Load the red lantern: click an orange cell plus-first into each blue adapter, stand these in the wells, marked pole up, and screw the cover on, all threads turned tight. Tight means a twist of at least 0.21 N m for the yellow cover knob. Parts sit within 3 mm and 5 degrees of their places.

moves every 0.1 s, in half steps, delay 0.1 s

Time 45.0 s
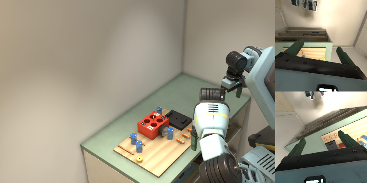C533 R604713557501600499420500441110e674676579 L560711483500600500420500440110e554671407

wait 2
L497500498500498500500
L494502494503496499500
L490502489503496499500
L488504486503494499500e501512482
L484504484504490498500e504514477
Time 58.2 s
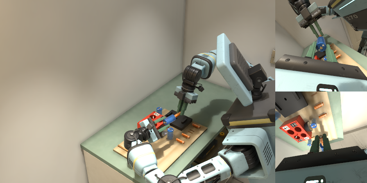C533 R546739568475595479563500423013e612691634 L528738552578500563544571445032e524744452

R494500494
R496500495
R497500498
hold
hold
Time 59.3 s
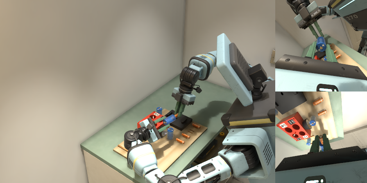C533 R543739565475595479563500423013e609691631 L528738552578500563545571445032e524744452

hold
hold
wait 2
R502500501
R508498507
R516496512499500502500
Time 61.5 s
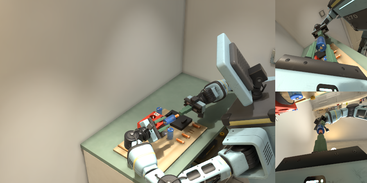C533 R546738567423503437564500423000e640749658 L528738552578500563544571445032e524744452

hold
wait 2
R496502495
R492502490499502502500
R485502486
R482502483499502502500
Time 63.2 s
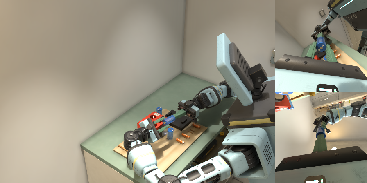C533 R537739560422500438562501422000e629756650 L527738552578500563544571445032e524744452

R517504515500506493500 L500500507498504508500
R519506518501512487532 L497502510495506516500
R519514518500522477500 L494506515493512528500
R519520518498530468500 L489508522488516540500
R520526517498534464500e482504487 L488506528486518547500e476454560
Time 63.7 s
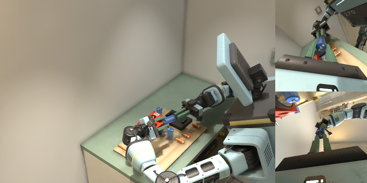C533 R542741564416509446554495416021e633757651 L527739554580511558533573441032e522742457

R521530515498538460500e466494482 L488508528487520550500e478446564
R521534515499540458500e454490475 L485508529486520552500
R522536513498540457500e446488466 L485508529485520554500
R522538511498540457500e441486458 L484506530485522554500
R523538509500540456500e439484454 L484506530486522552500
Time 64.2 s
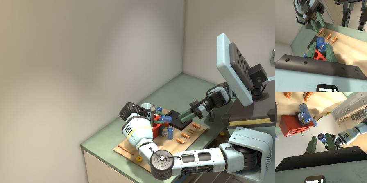C533 R548749568412541476516479404032e624757646 L524741562574555539486569429032e517729474

R522540506500540456500e440486448 L483506529486520552500
R523540504499540455500e444486449 L481506528486520552500
R521540503499540455500e449464460 L480506530486522552500
R521540503499540458500e455442473 L480508530486522552500
R523542504499540458500e461436479 L479510532486520552500
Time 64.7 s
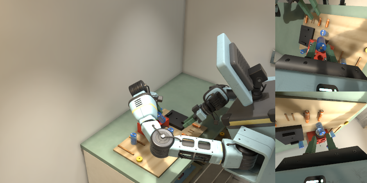C533 R554760570432573505471480406032e609752634 L519743570544588516443541429032e518715491

R524542503498538457500e469442482 L479512532487520550500
R521538501497534461500e475450483 L482512527489518542500
R518532501501530468500e481458484 L487510522492514533500
R513526501500522477500e488472488 L491510515495508520500
R507516500499512486500e494484494 L495506509498504511500
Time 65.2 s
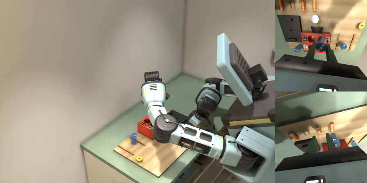C533 R560770570467592522437496423032e601737629 L514746578505600501421505439032e522707503

R504508500e498494499
R500502500498502499500
hold
R500500500500500500500
hold
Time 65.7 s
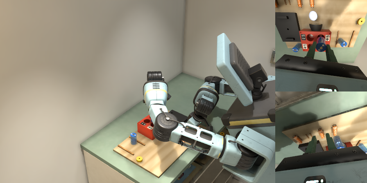C533 R561772571475594523432500427032e600735628 L513747579500600500420500440032e522707504

hold
R500508500500498500500e501496503 L499508502499500502500
R497518501500496500500e503492506 L501518503
R496530502500496500500e504488509 L501528503497500501500
R498538503500494500500e506486510 L499530502496500502500
R499534502e504488509 L499532502499500502500
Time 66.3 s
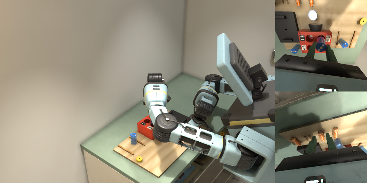C533 R560777571474594523434500425032e600733629 L513752579499600499420499440032e522708505

R499522502e501488505 L501526503
R500512500 L500532500
R500504500500500500468 L500536500
L500536500
L499534502
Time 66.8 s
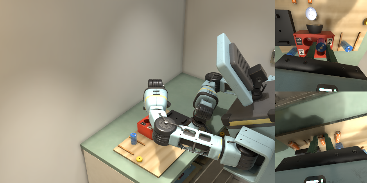C533 R560781571474594523435500424017e601731630 L513760579499600499420498440032e521713504

L499524502
L500514500500500500511
hold
hold
hold
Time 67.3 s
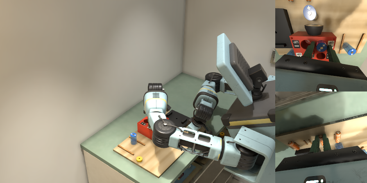C533 R560781571474594523435500424013e601731630 L513765579499600499420498440043e521716504

L500500500
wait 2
R500496500
R500488500500496500500 L500498500
R503476502500488500500 L500488500
R508464502500478500500 L500474500
R514454504500466500500 L505460499500498500500
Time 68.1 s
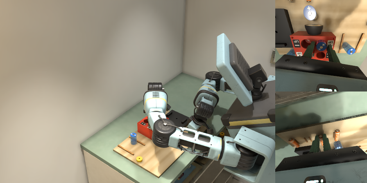C533 R561778571473594521440500420013e601730631 L513763579499600499420498440043e521715504

R518448506500454500500 L515454495500494500507
R522446506500448500500 L534464485500488500500
R526442506500444500500e533466538 L555484477501482498500
R528442507500442500500e538468541 L569504469503476499500
R530444508500442500500e539474537 L576518466503474499500
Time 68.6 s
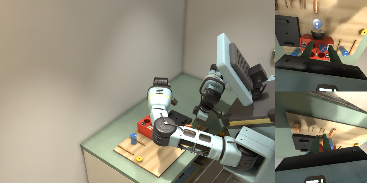C533 R567763573466594506482500402013e608722640 L523755576499600499427499432050e520711501

R530444508501442498500 L565526473501478498500
R532444509503442499500 L545526483499484497500
R532444509502444501500 L522518490
R533444510500444500500 L509508496
R532446509500450500500 L503502499500500500500
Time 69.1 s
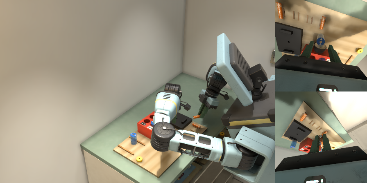C533 R575747575468594488536500407013e618717650 L535760570500600500438500422050e519713496

R529452510500458500500
R522464506501470498500
R514476504501482498500
R506490501500492500500
R502498501
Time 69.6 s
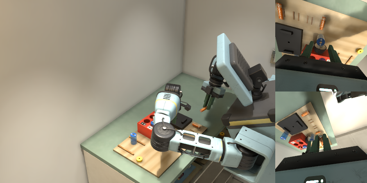C533 R581737577473594479562500422013e624714653 L535760570500600500438500422050e519713496

hold
hold
hold
L500510500
L500520500
L502532501
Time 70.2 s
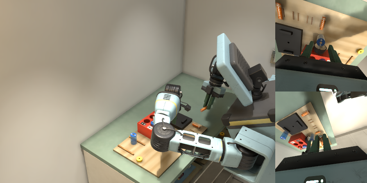C533 R582737577473594479562500422013e624715654 L535762570500600500438500422050e519714496

L501540503
L499536502
L500524500
L500512500
L500504500500500500460e500498500
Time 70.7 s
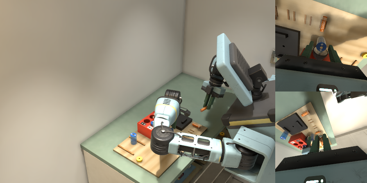C533 R581737577473594479562500422013e624715654 L536770570500600500438500422050e518718496

L500500500500500500460e501490498
L500500500500500500460e500498500
L500500500500500500467
R500500500 L500502500
hold
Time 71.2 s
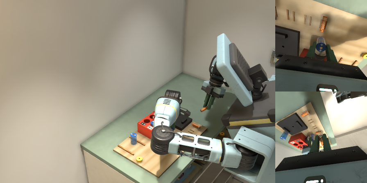C533 R582737577473594479562500422013e624715654 L536770570500600499438500422032e518718496

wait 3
L500500500
L500492500
L500484500502498497500
L501474498505496491500
R498500499 L501468494508494482500
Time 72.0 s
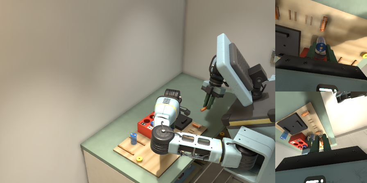C533 R581737577473594479562500422013e624715653 L536768570502600501439502421032e518717496

R489500498 L499468490514492469500
R477500496 L498472487518488457500
R453500489 L499472483520486451500
R430500482 L497470482522484448500e497530438
R409500474 L496470479523484446500
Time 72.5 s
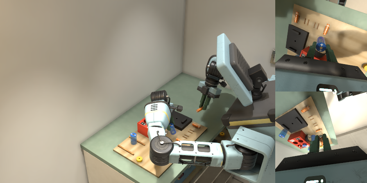C533 R574737575473594478562500422013e621715651 L535759567535592517453533418032e517722484

R401500467 L494470478523484446500
R413500467 L493470477523486446500
R435498473 L490468478523486446500
R461498484 L490468478523484446500
R483498493 L490466478522484448500
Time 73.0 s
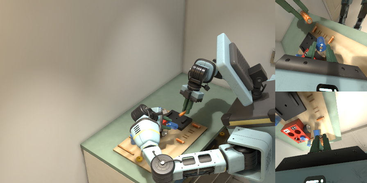C533 R553737568474594479562500422013e608714639 L533751562567563539487562423032e518732469

R495500497 L488464477523484449500e515536455
L488464477523484449500e518532455
L486466476521486452500e517530459
Re502494501 L488468477517490459500
L490476482513492470500
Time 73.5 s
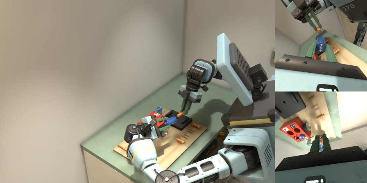C533 R551737567473594478562500422013e606714637 L529741554579512560534573440032e522742456

L495484488508496482500
L499494495
R500500500 L500498500501500498500
L500498500
hold
hold
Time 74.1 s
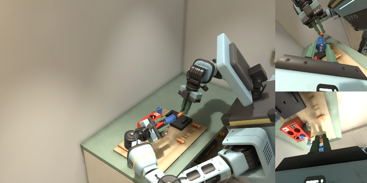C533 R551737567473594478562500422013e607713637 L528738552578500563544571445032e524745452

hold
R496504502
R490506506501498498500
R484510507
R481510505
R484506500
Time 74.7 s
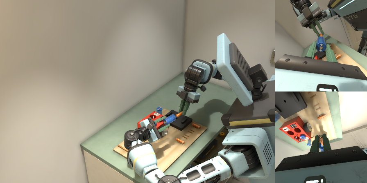C533 R548739568474594479563500422013e606714637 L528738552578500563544571445032e524745452

R489500496
R490500494
R490500494
R492500493
hold
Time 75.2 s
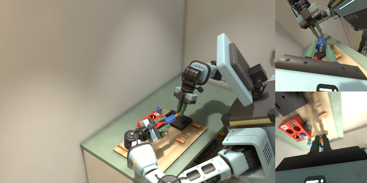C533 R545739567474594479563500422013e604714635 L528738552578500563544571445032e524745452

hold
R500500500
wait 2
R493500496
R489500491
R487500487
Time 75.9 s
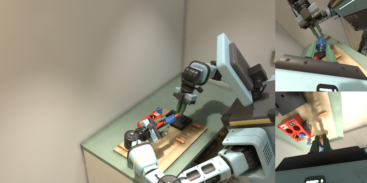C533 R544739566474594479563500422013e604714634 L528738552578500563544571445032e524745452

R488500488502500501516
R492500493
hold
hold
hold
hold
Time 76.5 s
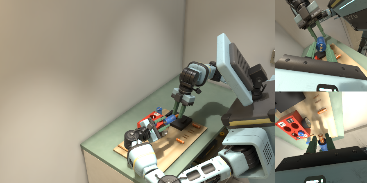C533 R542739564474594479563501422029e602713631 L528738552578500563544571445032e524745452

R501500503
R508498507
R516496512497500501500
R519498516490500508500
R517498515483500520471
R512498512472500535500
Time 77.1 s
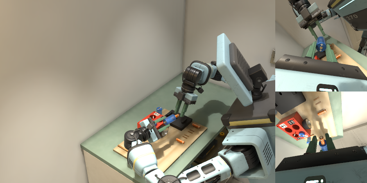C533 R545739566471593476563500422029e605715636 L528738552578500563544571445032e524745452

R506498506462500545500e562570567
R501500503457500549500
R500498500458500552500
R500500500458500552500
R500498500458500552500
